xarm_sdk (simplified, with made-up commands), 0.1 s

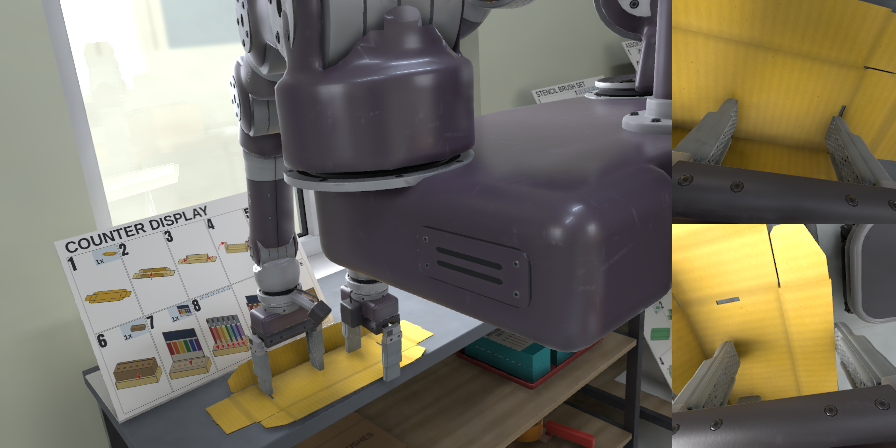R 431 -64 15, 8 0 -100, -100 4 -8, 94. L 491 56 14, 0 0 -100, 0 100 0, 88. Base. Camera -239 431 502, 79 -54 -29, -59 -80 -11
right.set_servo_cartesian([431.1, -64.2, 15.4, -175.3, 0.1, -92.1])
right.set_gripper_position(850)
left.set_servo_cartesian([491.2, 55.6, 13.8, 179.9, 0.2, 179.8])
left.set_gripper_position(796)
base.move(0.0, 0.0, 0.0)

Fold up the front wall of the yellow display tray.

right.set_servo_cartesian([436.6, -63.0, 19.9, -174.9, 0.3, -92.2])
left.set_servo_cartesian([489.1, 56.2, 3.3, 180.0, 0.0, 179.4])
base.move(0.1, 0.1, 0.0)
